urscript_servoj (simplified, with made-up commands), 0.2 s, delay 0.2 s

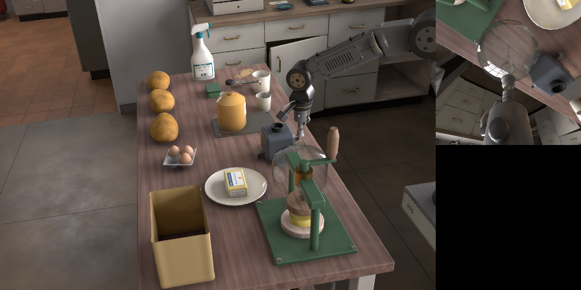R joints 39 22 4 100 -2 59 94, 444 -276 170, 0 0 -100, 79 -62 0, 40. Torso joints 513. Camera 808 885 908, -8 -84 -53, -99 14 -8
servoj([0.6784, 0.3773, 0.0671, 1.7372, -0.0283, 1.0257, 1.6364])
rq_move(0)
set_torso([0.513])

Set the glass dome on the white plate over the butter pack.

servoj([0.6757, 0.3995, 0.0628, 1.7616, -0.0288, 0.9790, 1.6360])
